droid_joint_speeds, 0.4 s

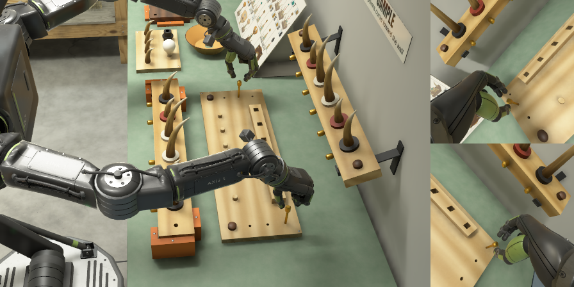R joints 86 27 -85 44 84 -53 1, 717 -241 84, -1 0 -100, 96 26 -1, 24, tips 15 28 125, 23 67 125, 6 66 126, -10 40 66, -22 39 60. L joints 102 37 -118 62 103 -40 8, 675 270 85, -1 1 -100, -96 27 1, 24, tips 15 -27 124, 24 -66 125, 7 -66 125, -10 -40 66, -22 -39 60. Torso joints 399. Base. Camera 419 -1076 1089, 10 72 -69, 99 -12 2

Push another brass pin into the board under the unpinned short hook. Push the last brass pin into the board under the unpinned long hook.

[-0.06, 0.03, 0.00, 0.06, -0.04, 0.06, 0.04, 0.75, 0.000, 0.000, 0.000, 0.000, 0.000, 0.000, 0.000, 0.000, 0.000, 0.000, 0.000, 0.000, 0.000, 0.000, 0.000, -0.07, 0.02, 0.01, 0.02, -0.03, 0.07, 0.01, 0.75, 0.000, 0.000, 0.000, 0.000, 0.000, 0.000, 0.000, 0.000, 0.000, 0.000, 0.000, 0.000, 0.000, 0.000, 0.000, 0.000, 0.000, 0.000, 0.000]
